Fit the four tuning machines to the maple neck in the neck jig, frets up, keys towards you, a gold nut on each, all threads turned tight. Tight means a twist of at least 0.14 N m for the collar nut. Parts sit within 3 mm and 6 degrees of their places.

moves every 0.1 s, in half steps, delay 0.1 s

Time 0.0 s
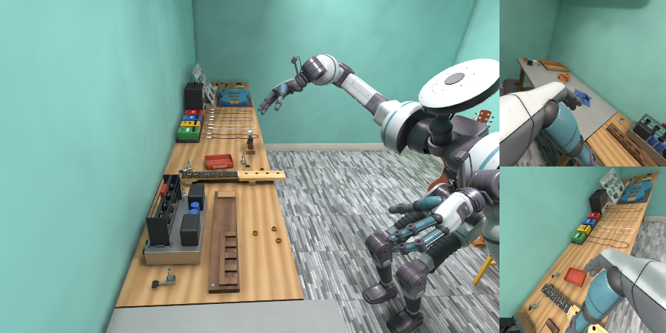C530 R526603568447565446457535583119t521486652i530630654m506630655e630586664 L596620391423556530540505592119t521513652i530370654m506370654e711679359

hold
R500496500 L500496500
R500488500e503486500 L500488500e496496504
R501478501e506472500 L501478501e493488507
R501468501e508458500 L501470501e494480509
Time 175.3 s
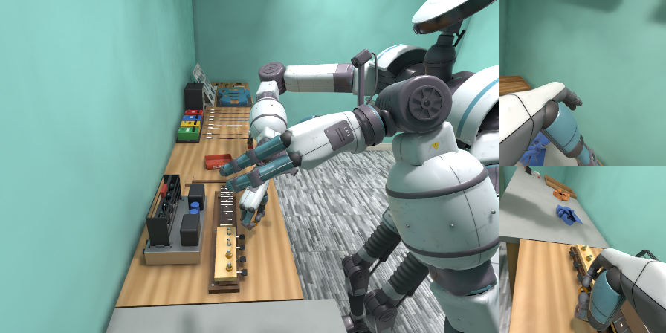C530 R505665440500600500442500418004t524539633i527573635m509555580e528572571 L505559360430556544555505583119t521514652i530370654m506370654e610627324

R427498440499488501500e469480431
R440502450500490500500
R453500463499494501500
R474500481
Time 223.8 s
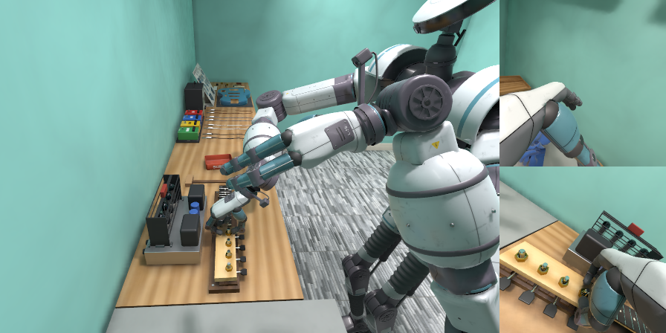C530 R484672436500600500400500492014t523533634i526581635m509554593e527598553 L505559360430556544556505583119t521514652i530370654m506370654e610627324

R534500494
R543500511t500501500
R522502521
R505506524e505494521
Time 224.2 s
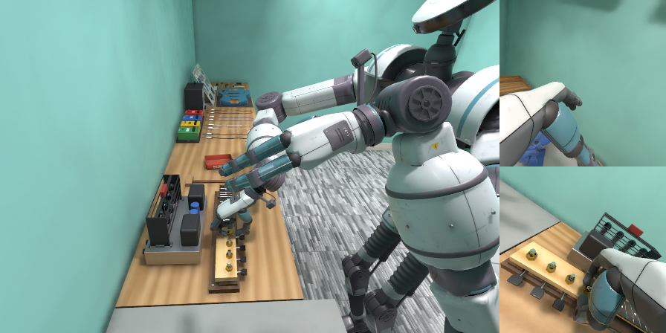C530 R489672436499600500400499493013t525535633i526583636m509554593e527599552 L505559360430556544556505583119t521514652i530370654m506370654e610627324

R503504528
R493504524t499500500
R466504512i500495499
R460500495
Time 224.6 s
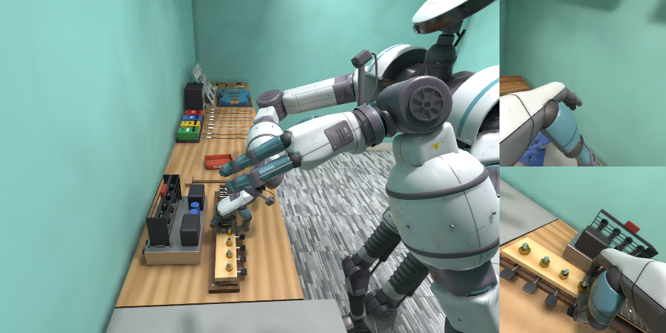C530 R488672440500600500400500493012t524535633i526582635m509554593e528598556 L505559360430556544556505583119t521514652i530370654m506370654e610627324

R481498482
R499500472i500501500e491498475
R497500469t503502499
R495500479t504503499
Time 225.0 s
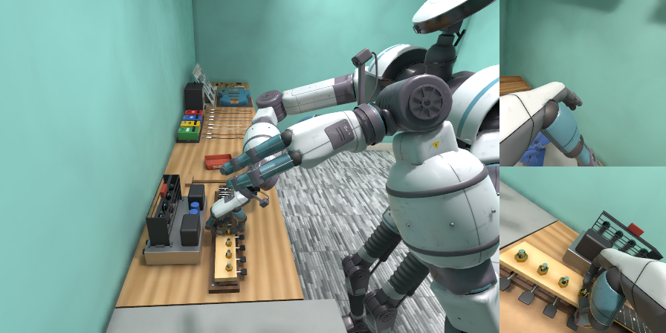C530 R484672437500600500400500493014t521533634i526581635m509554593e527598553 L505559360430556544556505583119t521514652i530370654m506370654e610627324

R504502501
R512502517t502503499
R512500517
R507500510t500501499
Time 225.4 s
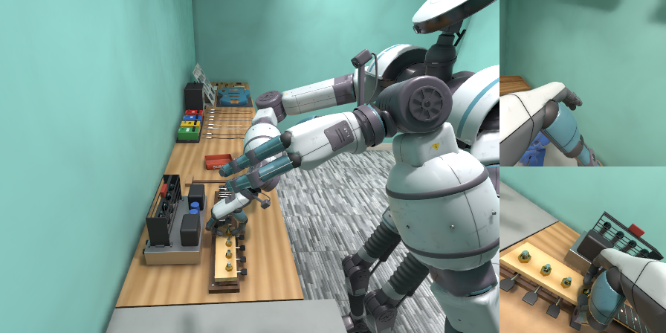C530 R485672437500600500400500493012t526535633i526581635m509554593e527598552 L505559360430556544556505583119t521514652i530370654m506370654e610627324

Rt499500500
Rt499499500
R500500500t499499501
hold
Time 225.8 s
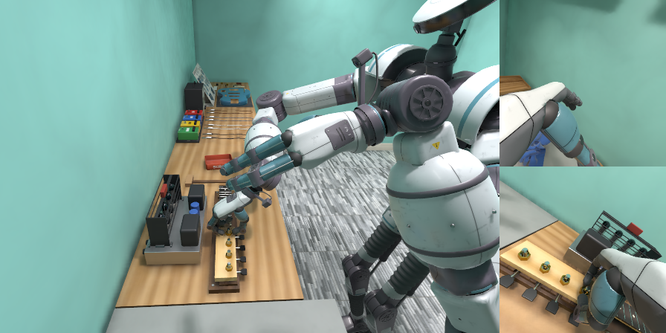C530 R486672437500600500400500493012t525536633i526581635m509554593e527599553 L505559360430556544556505583119t521514652i530370654m506370654e610627324

R501500501500492500500t499500500
R501500501500476500500t499503499i500497499m500500498
R499500501500460500500t499500500i500499500m500500499e503476534
R499498501499444499500t500502500i500498500m500500499
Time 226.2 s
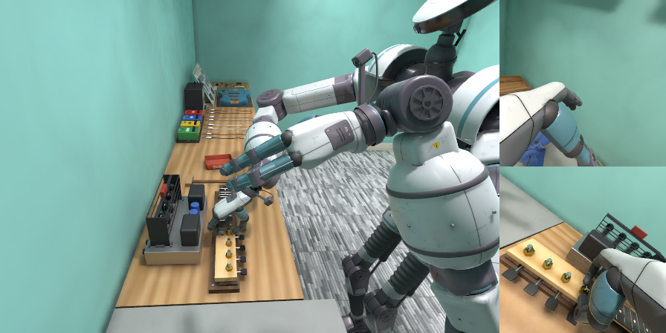C530 R486672438499600501402500481010t524536633i526580635m509554592e527598555 L505559360430556544556505583119t521514652i530370654m506370654e610627324

R500500500499442499500t501504499i501497499m500500496
R499500499497452500500t500500501i500500501m500500501e502470530
R499498499497468500500
Rt500498501i499502501
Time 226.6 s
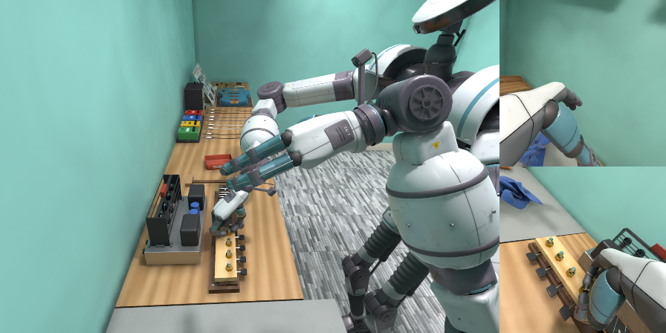C530 R486672438499600501416500446008t524538633i526579635m509554591e528591562 L505559360430556544556505583119t521514652i530370654m506370654e610627324

Rt500499500
hold
hold
R499502501t500504500i500496500
Rt500505500i501495500
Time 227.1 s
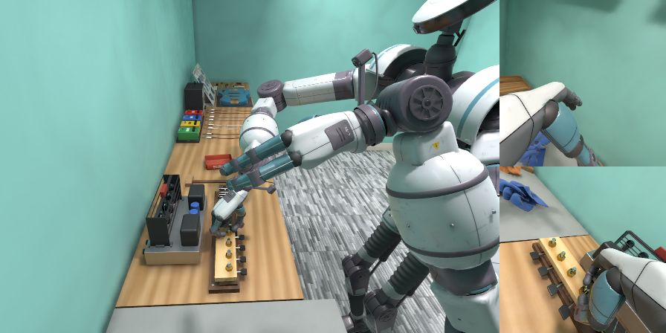C530 R486672437499600500417500444010t524537633i526580635m509554593e528590564 L505559360430556544556505583119t521514652i530370654m506370654e610627324

R500502500i501495500
Rt500498500i501495500
Rt500501499i500497499
Rt501508496i501492496m500500497
Rt502515493i503487492m500499496
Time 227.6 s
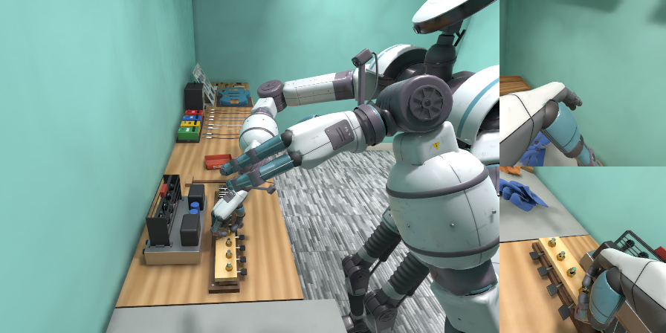C530 R486672437499600500417499444005t524539633i527575636m509554593e528590564 L505559360430556544556505583119t521514652i530370654m506370654e610627324

Rt502516493i503485492m500499496
Rt502517492i503484491m500500496
Rm500500496
Rm500500496
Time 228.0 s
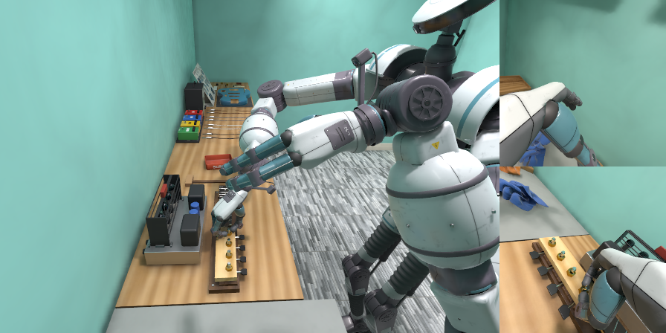C530 R486672438499600500417499444003t524541633i527574635m509554587e528590564 L505559360430556544556505583119t521514652i530370654m506370654e610627324

Ri503483491m500500496
hold
Rm500500496
hold
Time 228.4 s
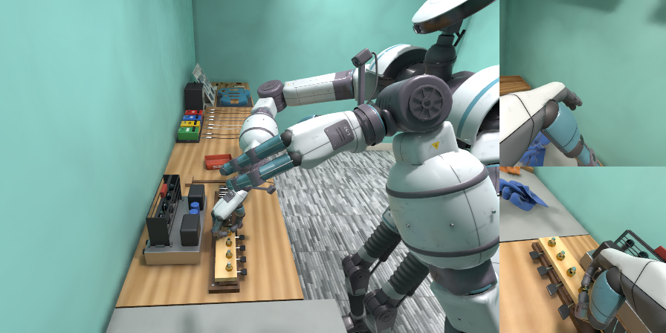C530 R486672438499600500417499444003t525541633i528574636m509554583e528590564 L505559360430556544556505583119t521514652i530370654m506370654e610627324

R501500499501504499500
R501500499501516499500m500502498
R501502499500524500500
R501502501500528500500
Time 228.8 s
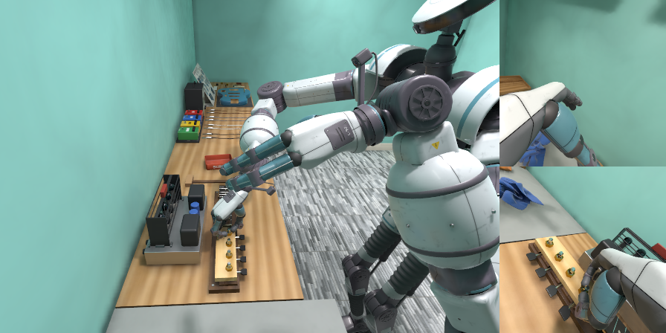C530 R486672438500600500413500451003t524541633i529574636m509555579e528591563 L505559360430556544556505583119t521514652i530370654m506370654e610627324

R501502501501528501500
R500502500501528501500
R500502500501528499500e495510476
R500502500501530499500
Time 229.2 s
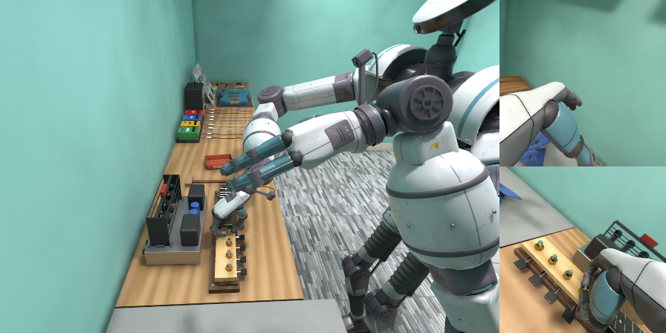C530 R486672438500600500405500469004t523541633i529574636m509555579e528595560 L505559360430556544556505583119t521514652i530370654m506370654e610627324

R500502500501530501500
R501502501501530501500t505517492
R500502500503528500500
R500502500501528499500e494510472
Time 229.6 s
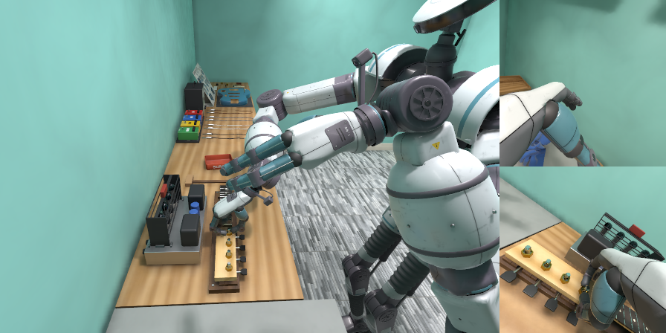C530 R486672438500600500401500490004t522541633i529574636m509555579e528598555 L505559360430556544556505583119t521514652i530370654m506370654e610627324

R499502501500526500500
R499502501501518501500
R499502501503512500500
R499502501501510499500
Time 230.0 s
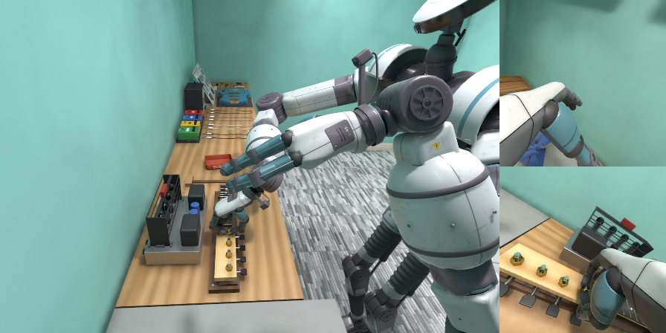C530 R486672438499600500400499505004t521541633i529574636m509555579e527600551 L505559360430556544556505583119t521514652i530370654m506370654e610627324

R499502501500512500500
R499502501500512500500
Rt508517492
R499502501500506500500
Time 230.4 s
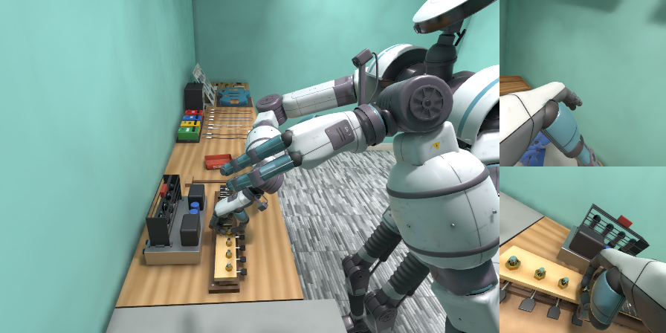C530 R487672438500600500401500511004t521541633i529574636m509555579e527601549 L505559360430556544556505583119t521514652i530370654m506370654e610627324

hold
hold
R500502500501500499500t506513494i500486492
R500502500501498499500t502504498i500495498
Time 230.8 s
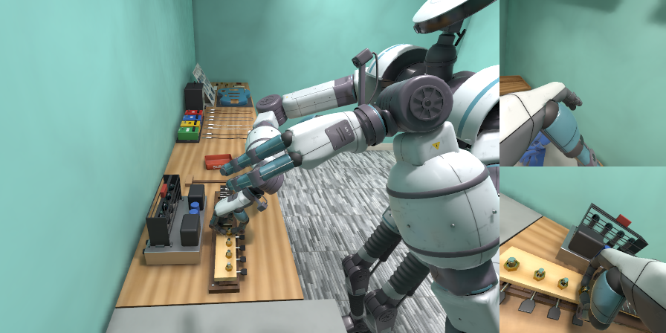C530 R487672438500600500401500513004t522541633i529574636m509555579e527602549 L505559360430556544556505583119t521514652i530370654m506370654e610627324

R500502500500496500500t500499500i501500500
R500502500500496500500i501501500
R500502500500496500500t500499500
R500500500500496500500t500499500i500502500
